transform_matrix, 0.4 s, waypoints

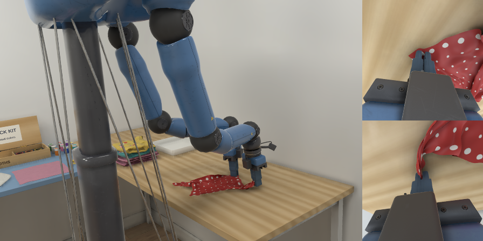R 505 -9 824, 14 0 -99, 0 100 1, 3. L 506 152 814, 3 -5 -100, -87 -49 0, 6. Base. Camera -304 -1041 1368, 42 88 -20, 89 -44 -7
right matrix: -0.990 0.003 0.139 0.505 0.004 1.000 0.005 -0.009 -0.139 0.005 -0.990 0.824; gripper: 0.003
left matrix: 0.493 -0.869 0.026 0.506 -0.868 -0.494 -0.045 0.152 0.052 0.000 -0.999 0.814; gripper: 0.006
base: 0.000 0.000 0.000

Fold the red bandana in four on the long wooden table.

right matrix: -0.990 0.003 0.138 0.506 0.003 1.000 0.004 -0.008 -0.138 0.005 -0.990 0.824; gripper: 0.005
left matrix: 0.493 -0.869 0.026 0.501 -0.868 -0.494 -0.044 0.187 0.051 0.000 -0.999 0.809; gripper: 0.009
